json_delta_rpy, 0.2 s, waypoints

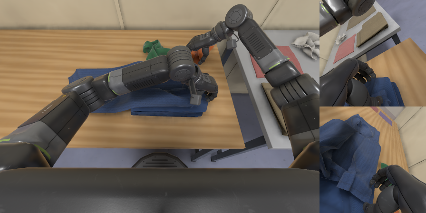R 556 -160 911, 1 2 -100, 17 99 2, 44, tips 15 18 125, 21 76 125, 4 76 125, -13 76 122, -28 79 109. L 350 -164 911, 1 -1 -100, -18 98 -2, 44, tips 15 -18 125, 21 -76 126, 4 -77 126, -13 -77 122, -27 -79 109. Base. Head 0 60. Camera 75 -2 1374, 47 0 -89, 0 -100 0

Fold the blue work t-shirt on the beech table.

{"right": {"position": {"x": 3.1, "y": 4.1, "z": 16.7}, "grip": 0.46, "thumb": {"thumb_x": 0.1, "thumb_y": -0.4, "thumb_z": 0.0}, "index": {"index_x": -0.1, "index_y": -0.2, "index_z": 0.0}, "middle": {"middle_x": 0.0, "middle_y": 0.1, "middle_z": 0.0}, "ring": {"ring_x": 0.0, "ring_y": 0.1, "ring_z": 0.0}, "little": {"little_x": 0.1, "little_y": 0.2, "little_z": 0.0}}, "left": {"position": {"x": 3.0, "y": 5.1, "z": 15.9}, "rotation": {"roll": 0.0, "pitch": 0.1, "yaw": 0.0}, "thumb": {"thumb_x": -0.1, "thumb_y": 0.5, "thumb_z": 0.0}, "index": {"index_x": 0.0, "index_y": -0.2, "index_z": 0.0}, "middle": {"middle_x": 0.0, "middle_y": -0.2, "middle_z": 0.0}, "ring": {"ring_x": 0.0, "ring_y": -0.3, "ring_z": 0.0}, "little": {"little_x": 0.1, "little_y": -0.3, "little_z": 0.0}}, "base": {"forward": -0.1, "left": 0.2, "turn_left": 0.0}}
